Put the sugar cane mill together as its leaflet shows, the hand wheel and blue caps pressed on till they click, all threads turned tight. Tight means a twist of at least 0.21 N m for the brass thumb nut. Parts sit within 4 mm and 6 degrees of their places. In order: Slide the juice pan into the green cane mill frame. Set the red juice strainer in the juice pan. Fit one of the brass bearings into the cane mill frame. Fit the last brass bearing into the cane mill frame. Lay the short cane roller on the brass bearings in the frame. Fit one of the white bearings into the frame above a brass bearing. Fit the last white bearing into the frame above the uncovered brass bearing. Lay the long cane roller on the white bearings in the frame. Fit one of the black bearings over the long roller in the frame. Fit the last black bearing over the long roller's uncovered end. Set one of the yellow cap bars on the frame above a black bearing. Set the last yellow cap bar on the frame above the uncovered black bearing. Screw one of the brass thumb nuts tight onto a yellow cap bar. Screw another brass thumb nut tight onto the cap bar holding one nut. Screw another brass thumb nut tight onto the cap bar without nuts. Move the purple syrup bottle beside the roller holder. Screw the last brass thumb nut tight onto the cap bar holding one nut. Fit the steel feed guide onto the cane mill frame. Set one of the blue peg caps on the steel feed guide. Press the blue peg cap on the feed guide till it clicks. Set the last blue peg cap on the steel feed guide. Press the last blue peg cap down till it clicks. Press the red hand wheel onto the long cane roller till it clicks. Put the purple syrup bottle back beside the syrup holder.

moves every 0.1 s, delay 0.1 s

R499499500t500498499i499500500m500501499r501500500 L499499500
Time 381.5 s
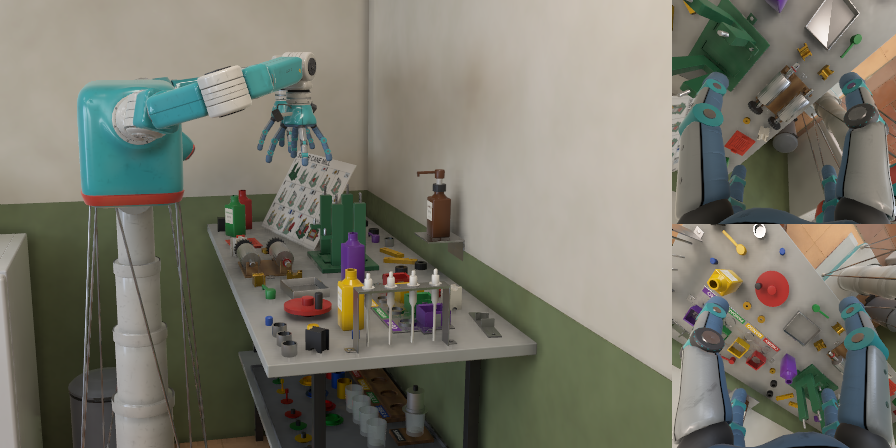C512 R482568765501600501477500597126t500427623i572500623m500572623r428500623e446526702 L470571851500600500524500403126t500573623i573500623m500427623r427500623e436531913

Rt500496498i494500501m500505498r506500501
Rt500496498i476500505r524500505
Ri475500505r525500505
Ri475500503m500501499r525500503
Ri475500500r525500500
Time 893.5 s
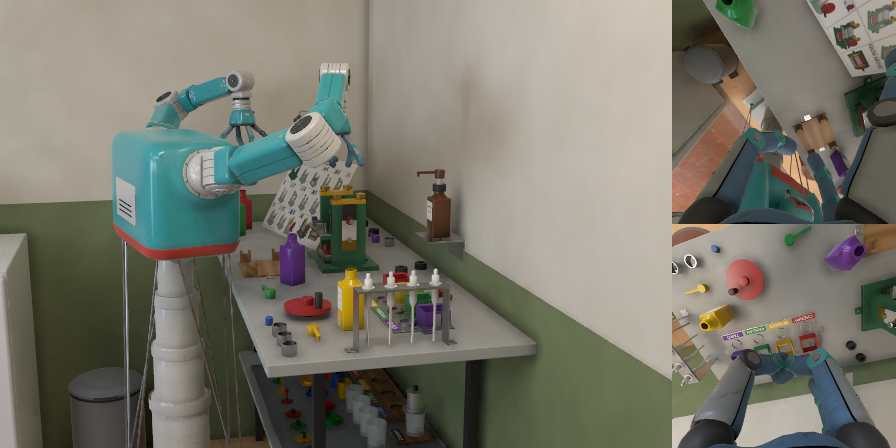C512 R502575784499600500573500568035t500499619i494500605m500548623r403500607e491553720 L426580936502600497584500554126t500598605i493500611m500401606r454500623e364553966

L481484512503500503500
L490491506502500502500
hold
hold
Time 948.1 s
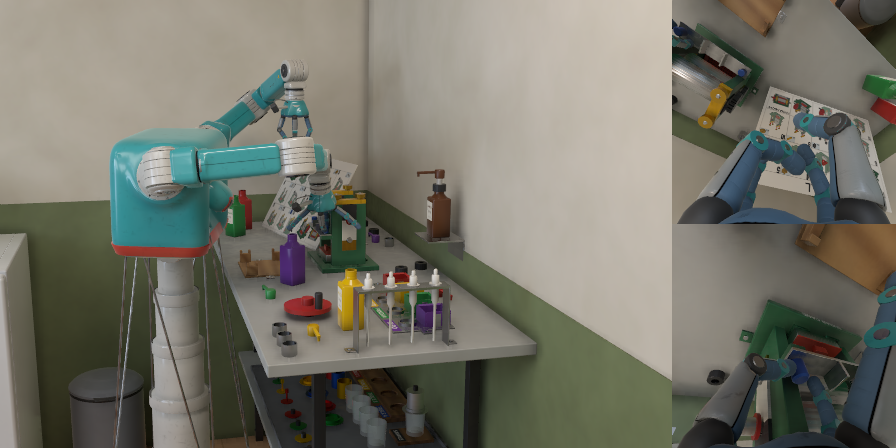C512 R495632852508597524510476596025t500507614i599500606m500546624r402500607e479568769 L472575916500600500400500493033t500522623i485500595m500476623r471500623e434553968

R499481499t500501499
R499484500
R499490500
hold
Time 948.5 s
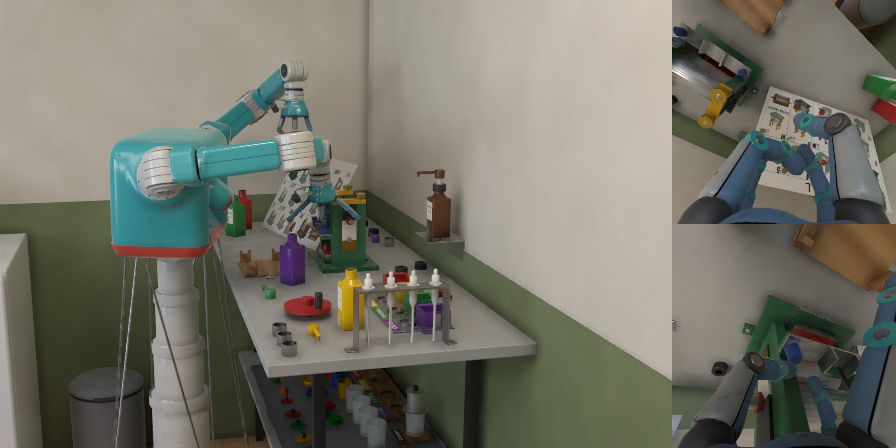C512 R495625852508597524510476596025t500507613i599500606m500546624r402500607e479564768 L472575916500600500400500493033t500522623i485500595m500476623r471500623e434553968

hold
hold
Rt500483510m500482499
Rt500477508m500490503
Rt500475508m500487502
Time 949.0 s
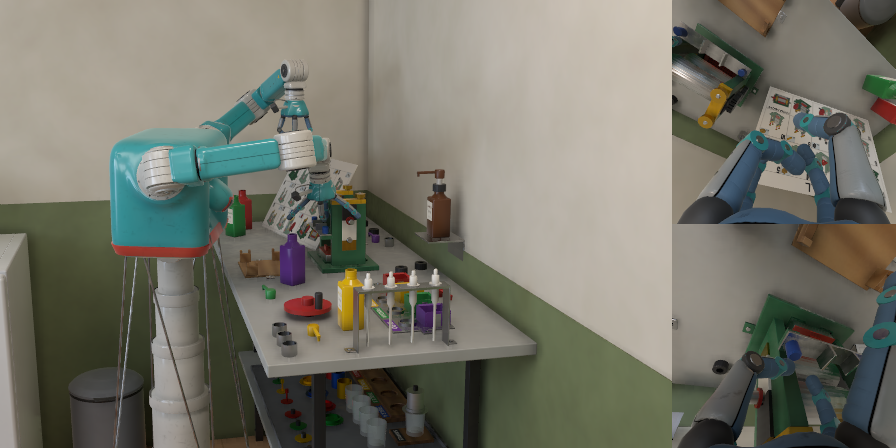C512 R495625852508597523510476596027t500495620i599500606m500536624r402500607e479564768 L472575916500600500400500493033t500522623i485500595m500476623r471500623e434553968

Rt500475504m500487501
Rt500472503m500484499
Rt500472501m500484498
Rt500479500m500484497
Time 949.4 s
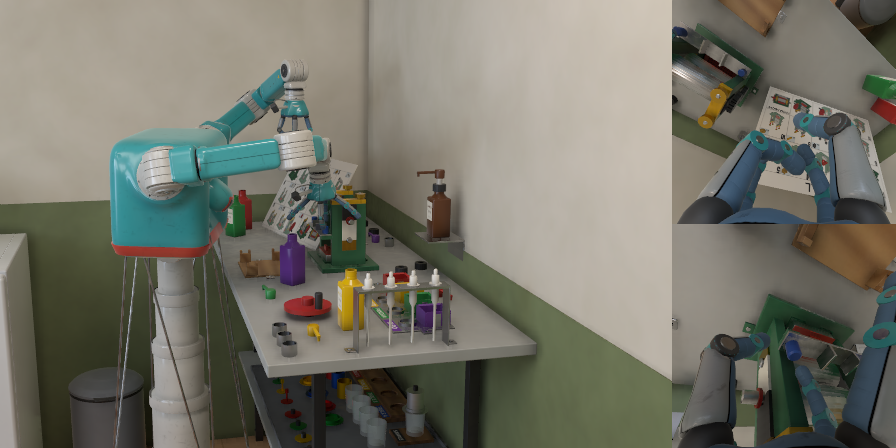C512 R495625852508597524510476596045t500463624i599500606m500522625r402500607e479564768 L472575916500600500400500493033t500522623i485500595m500476623r471500623e434553968

Rm500484495
Rm500484495
Rm500487495
Rm500492497
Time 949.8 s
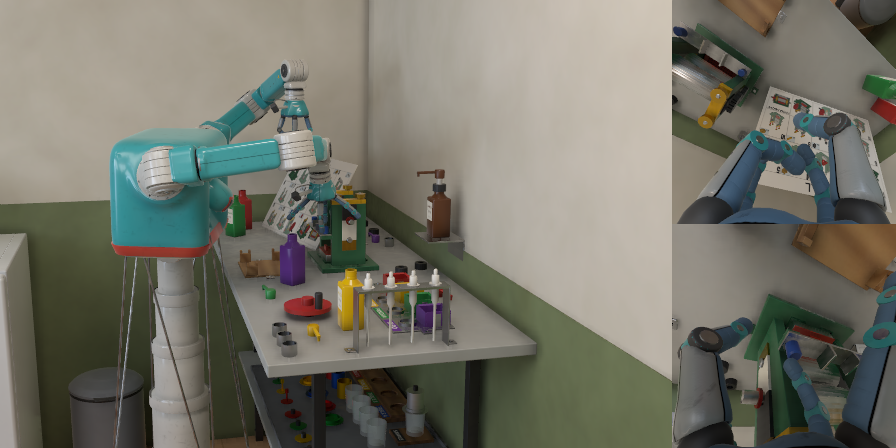C512 R495625852508597523510476596039t500452624i599500606m500505620r402500607e479564768 L472575916500600500400500493033t500522623i485500595m500476623r471500623e434553968

hold
R500499500501500500500
R500499502505502499500
R500500504510505498500e501501488
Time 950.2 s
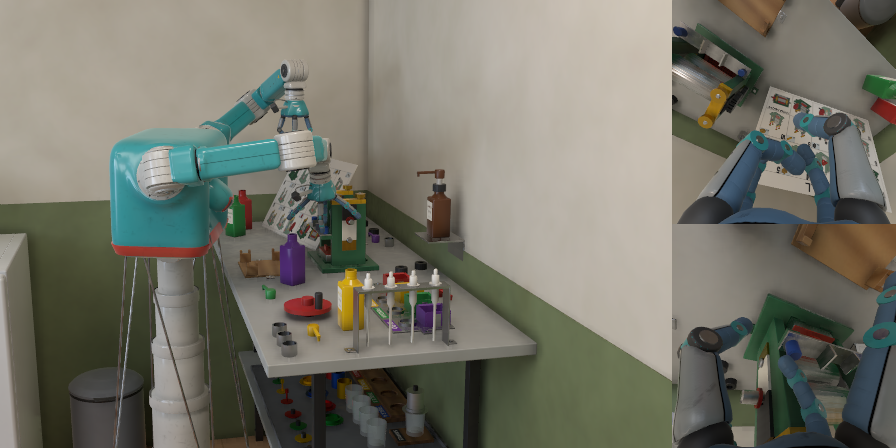C512 R495625852509596526511473596036t500452624i599500606m500501619r402500607e479565767 L472575916500600500400500493033t500522623i485500595m500476623r471500623e434553968

R500501505514507498500
R500501506516508499500
R500501507517508499500
R500502507516507499500
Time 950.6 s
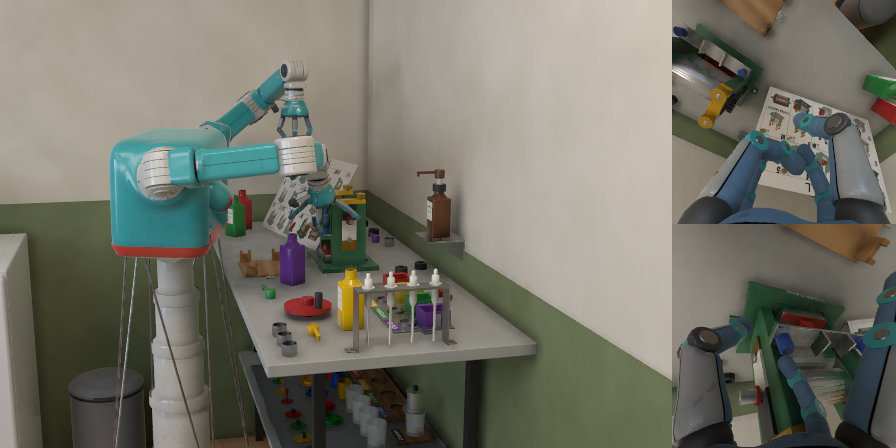C512 R496626855515588546521452585036t500452624i599500606m500501619r402500607e480568760 L472575916500600500400500493033t500522623i485500595m500476623r471500623e434553968

R499503505512504500500
R499503502506502500500
hold
R499500500
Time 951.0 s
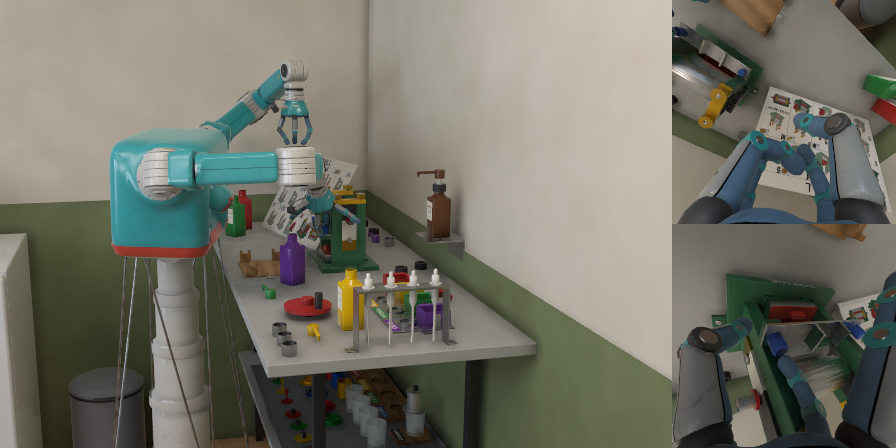C512 R496627857517582555524443578036t500452624i599500606m500501619r402500607e480572756 L472575916500600500400500493033t500522623i485500595m500476623r471500623e434553968

hold
hold
R499502500
R499504500
R499506500
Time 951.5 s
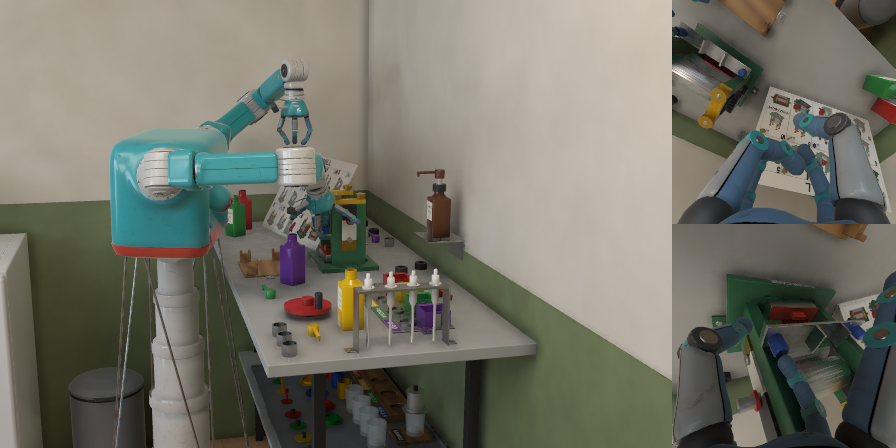C512 R496628857517582555524443578036t500452624i599500606m500501618r402500607e480573756 L472575916500600500400500493033t500522623i485500595m500476623r471500623e434553968

R499509500
R499511500m500499501
R500513499499500501500
Rm500497502
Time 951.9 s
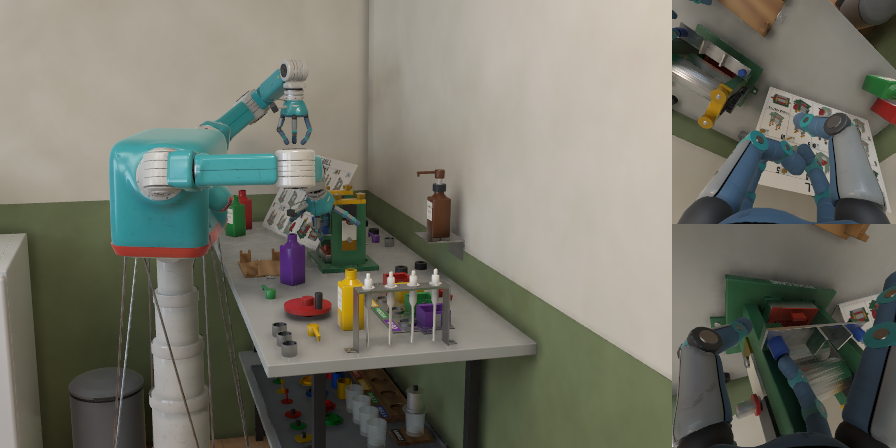C512 R496628857518581556523441578036t500452624i599500606m500501617r402500607e480574756 L472575915500600500400500493033t500522623i485500595m500476623r471500623e434553968

Rm500495501
Rm500493500
Rm500493500
Rm500494500
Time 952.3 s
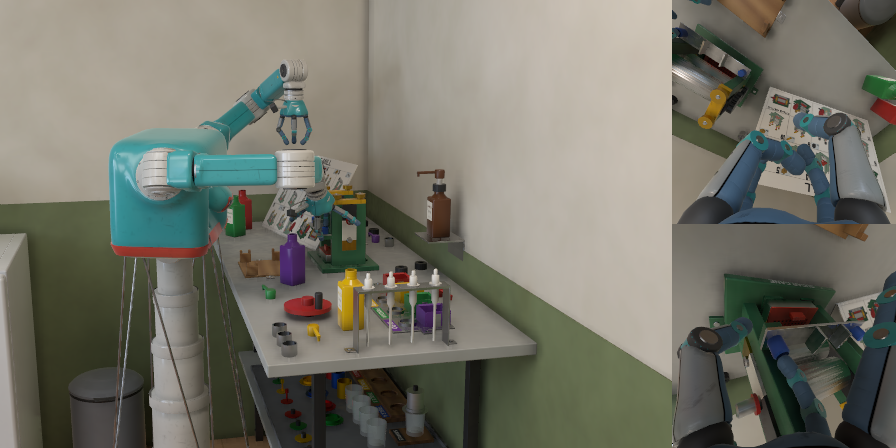C512 R496628857518581556523441577034t500452624i599500606m500500618r402500607e480574756 L471575915500600500400500493033t500522623i485500595m500476623r471500623e434553968

R499515499m500496500
R500517499m500498500
R500519499m500499500
R500520499m500501500
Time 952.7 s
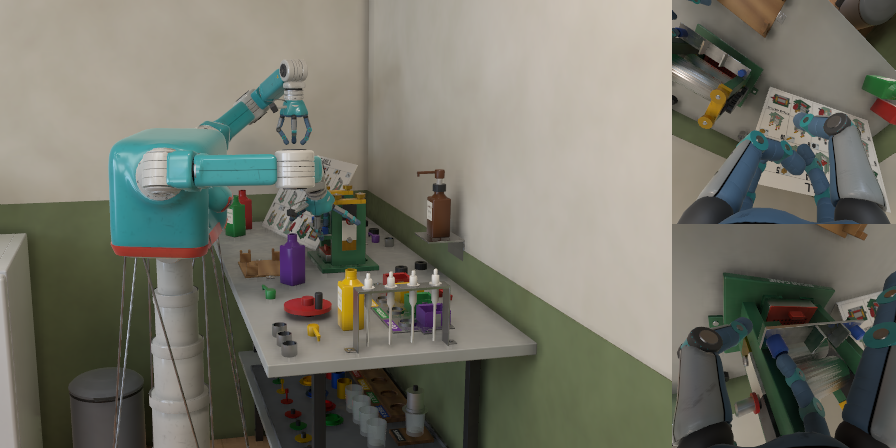C512 R496628857518580557523441577034t500452624i599500606m500500618r402500607e480574756 L471575915500600500400500493033t500522623i485500595m500476623r471500623e434553968

R499522499m500502501
R500523499m500503502
R499523499m500502504
Rm500495502
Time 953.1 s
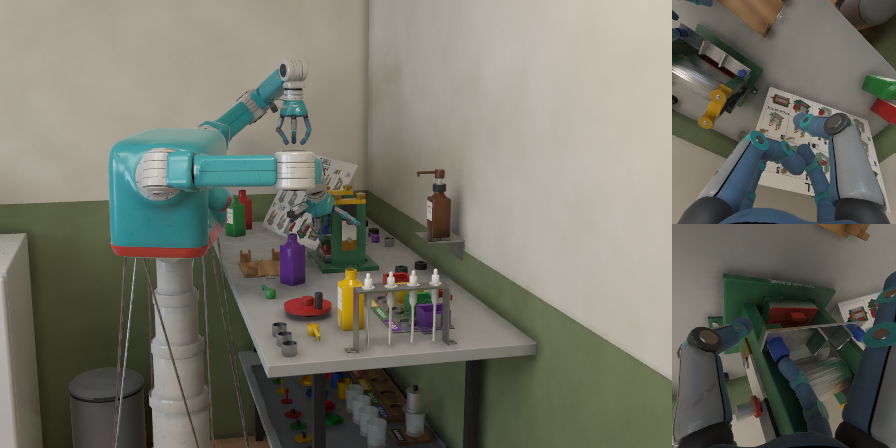C512 R496629857518580557523440577038t500452624i599500606m500503615r402500607e480575756 L471575915500600500400500493033t500522623i485500595m500476623r471500623e434553968

R500522499m500489498
hold
R499522498
Rm500489498
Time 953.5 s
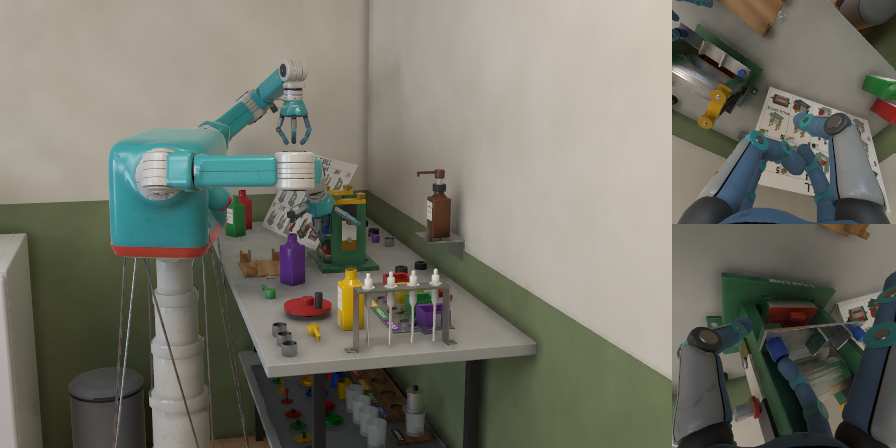C512 R496629858518580557523440577036t500452624i599500606m500501614r402500607e480575756 L471575916500600500400500493033t500522623i485500595m500476623r471500623e434553968

hold
R499523497
R499524497
R499525497m500489498
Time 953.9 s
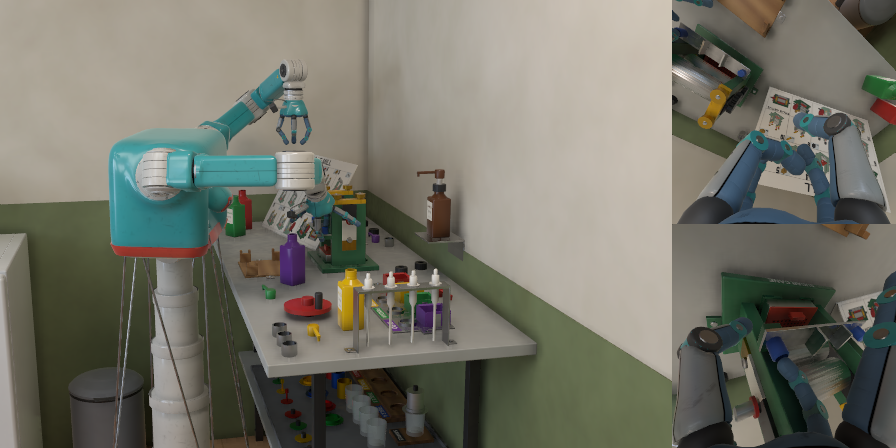C512 R496629858518580557523440577035t500452624i599500606m500501614r402500607e480575756 L471575915500600500400500493033t500522623i485500595m500476623r471500623e434553968

hold
R499525497
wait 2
R499520497
R499515496
R499506497
R499499497m500489498
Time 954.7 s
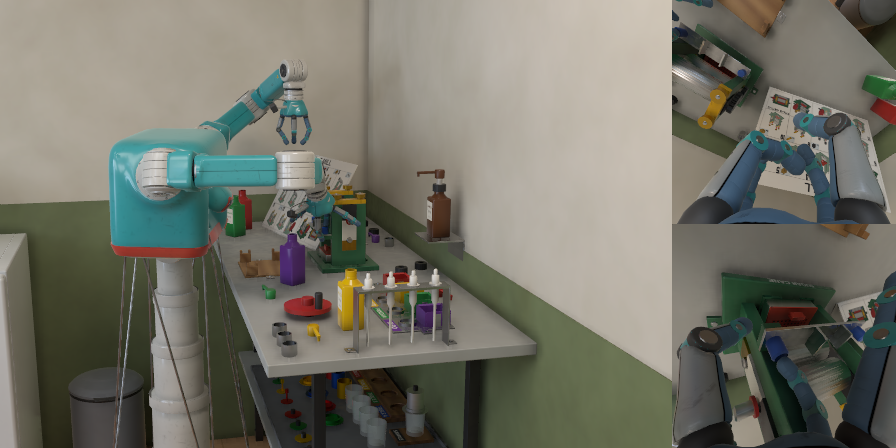C512 R496629858518581556523441577034t500452624i599500606m500500616r402500607e480574756 L472575916500600500400500493033t500522623i485500595m500476623r471500623e434553968

R499494496495499501500m500490498
R499491495491497500500m500493499
R498491495488495500500m500501502e499481512
R498494495486494501500m500507503e499483517
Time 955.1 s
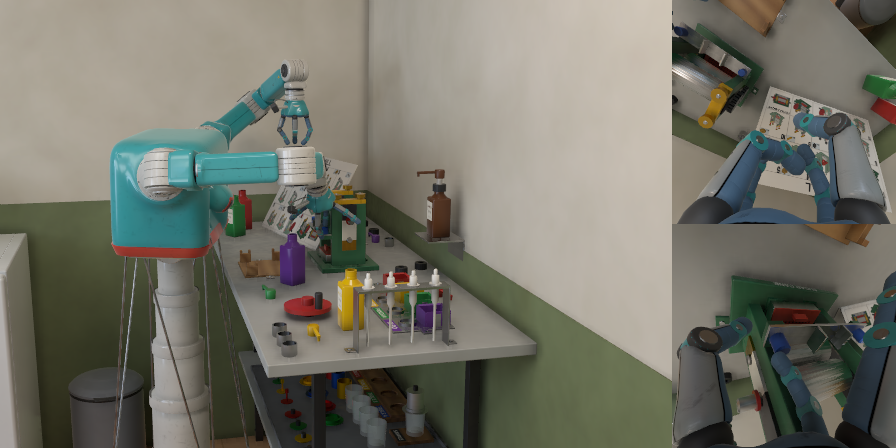C512 R496626856515586549521449583027t500452624i599500606m500492616r402500607e480569759 L472575915500600500400500493033t500522623i485500595m500476623r471500623e434553968

R499496494484493501500m500508502e498485518
R499496494485493501500
R498496494487494501500m500504501
R498496496490495501500
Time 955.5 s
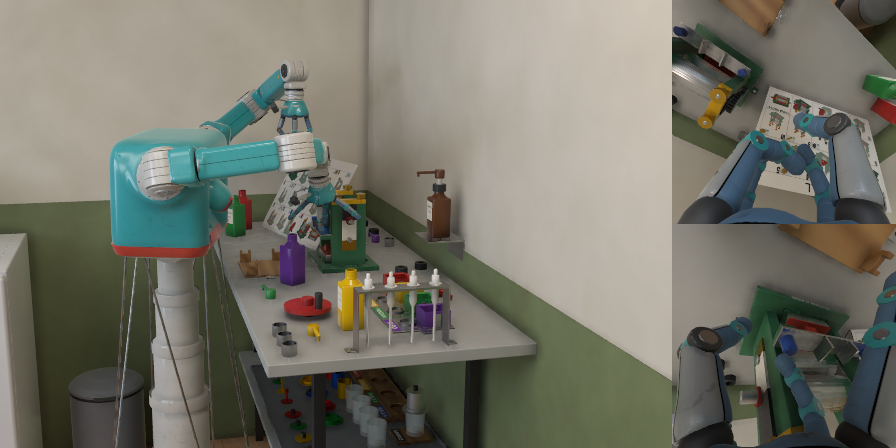C512 R495625853510596528512471595034t500452624i599500606m500500618r402500607e479564767 L472575916500600500400500493033t500522623i485500595m500476623r471500623e434553968

hold
hold
hold
hold
hold
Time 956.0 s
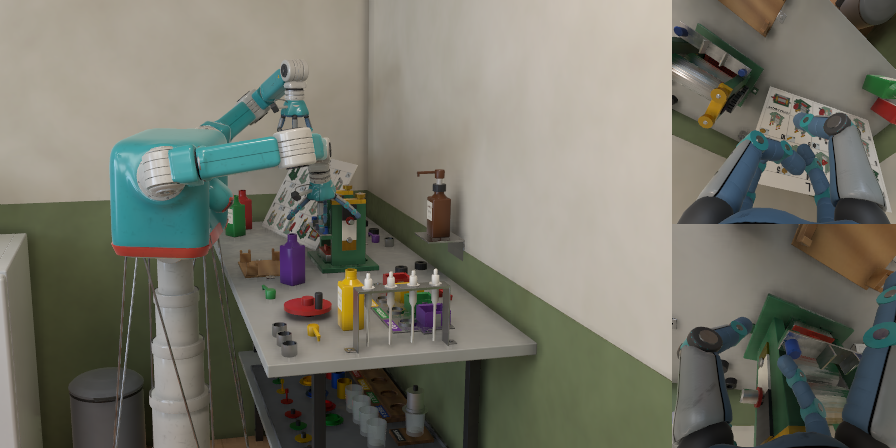C512 R495625852508597524510475596035t500452624i599500606m500500619r402500607e479563768 L472575916500600500400500493033t500522623i485500595m500476623r471500623e434553968

Rt500519500m500513503
Rt500522503m500511501
Rt500527499m500512502
Rt500527496m500514503
Rt500529491m500516503
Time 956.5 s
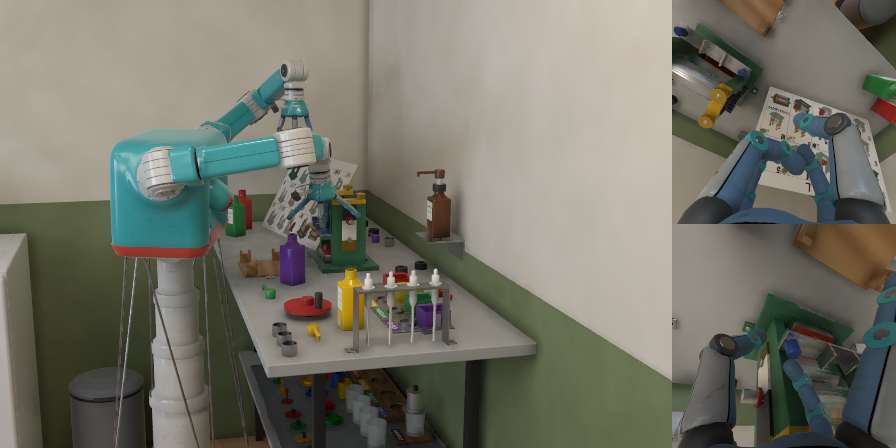C512 R495625852509597524510475596022t500476625i599500606m500511620r402500607e479563768 L472575916500600500400500493033t500522623i485500595m500476623r471500623e434553968

Rt500527489m500516503
Rm500516502
Rm500517501
Rm500517500
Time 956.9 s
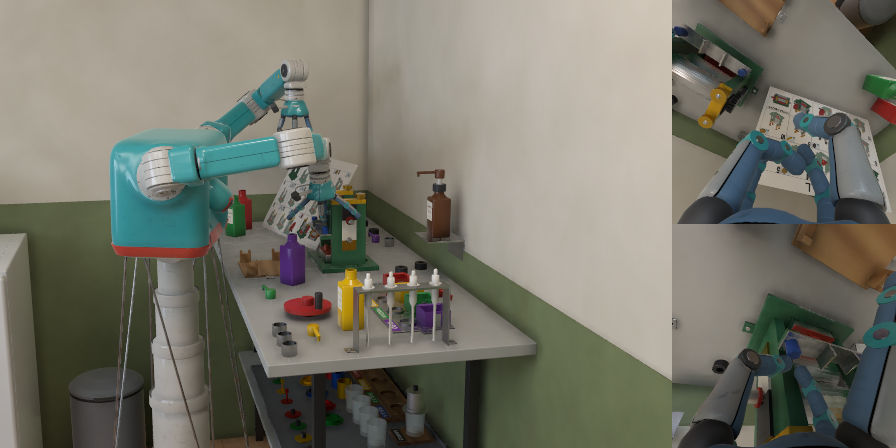C512 R495625852509597524510475596010t500505614i599500606m500529624r402500607e479563768 L472575916500600500400500493033t500522623i485500595m500476623r471500623e434553968

Rm500515499
Rt500501500
hold
Ri501500499
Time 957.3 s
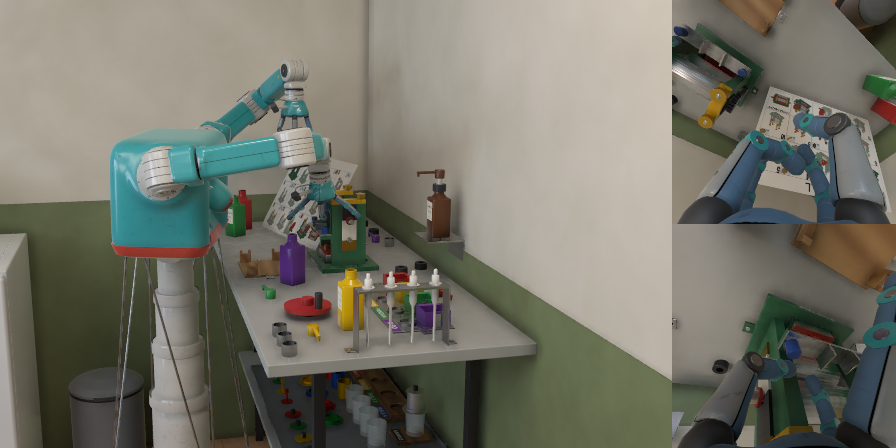C512 R495625852509597524510475596024t500507613i599500606m500545623r402500607e479563768 L472575916500600500400500493033t500522623i485500595m500476623r471500623e434553968

R499503500
R499507500
R499512500i501500499
R500515501
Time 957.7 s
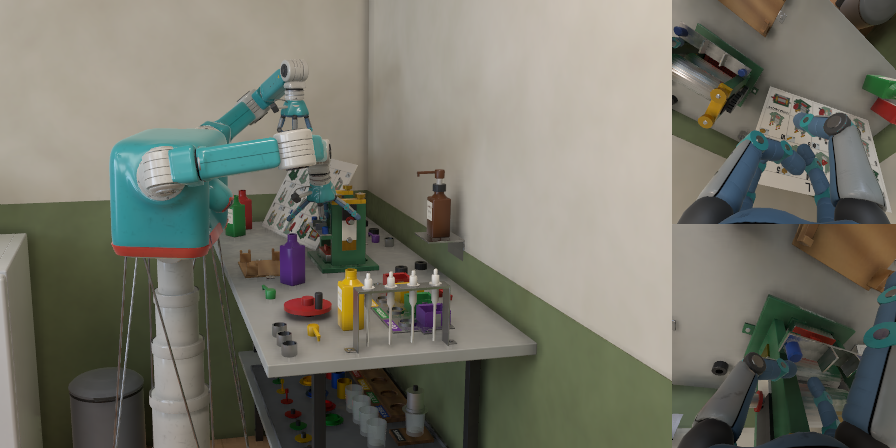C512 R495627852509597524510475596025t500507613i599500605m500546623r402500607e479565768 L472575916500600500400500493033t500522623i485500595m500476623r471500623e434553968

R500514501
R499511502i501500499
R499506502
R499502502
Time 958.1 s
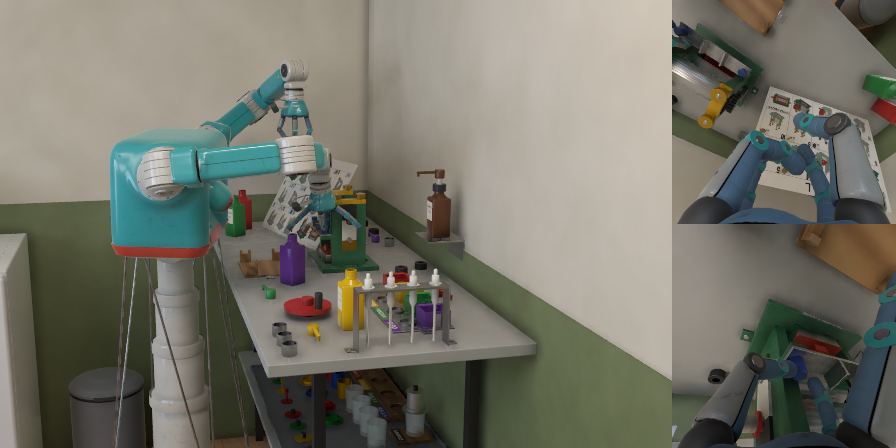C512 R495633853508597524510475596025t500507613i600500604m500546623r402500607e479568770 L472575916500600500400500493033t500522623i485500595m500476623r471500623e434553968

Ri501500499
Rt500499500
hold
Rt500499501
Rt500498502m500494500
Rt500501500m500496501
Rt500502499
